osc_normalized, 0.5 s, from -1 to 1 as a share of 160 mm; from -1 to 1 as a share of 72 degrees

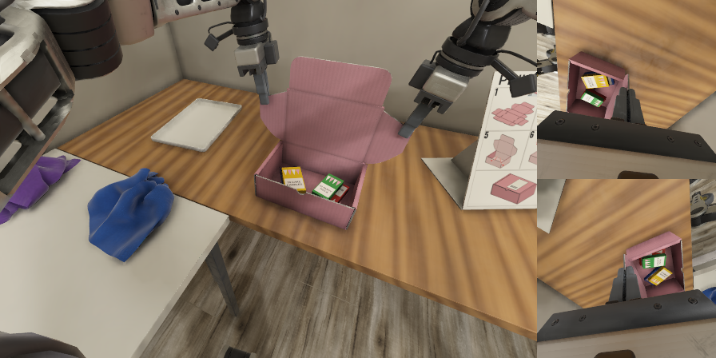R 548 -151 192, 7 16 -98, -92 38 0, 2. L 611 152 193, 4 -18 -98, 100 -1 4, 2. Base. Head 14 45. Camera 119 20 430, 69 17 -71, 24 -97 0

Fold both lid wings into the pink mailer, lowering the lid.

[-0.056, 0.062, -0.001, 0.002, -0.001, -0.219, 1.00, -0.143, 0.003, 0.003, -0.003, 0.026, 0.280, 1.00, 0.000, 0.000, 0.000, 0.000, 0.000]
